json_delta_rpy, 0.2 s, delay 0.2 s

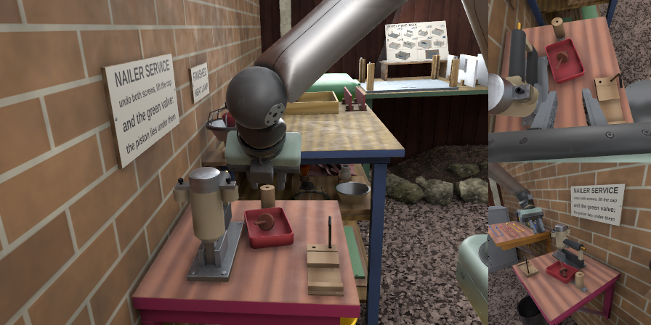R 490 8 190, 2 -65 -76, -100 2 -5, 35. Camera 429 643 441, 15 -94 -32, -99 -13 -6

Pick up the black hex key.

{"arm": {"position": {"x": -37.2, "y": -16.2, "z": -23.1}, "rotation": {"roll": 11.0, "pitch": 0.1, "yaw": -1.3}}}
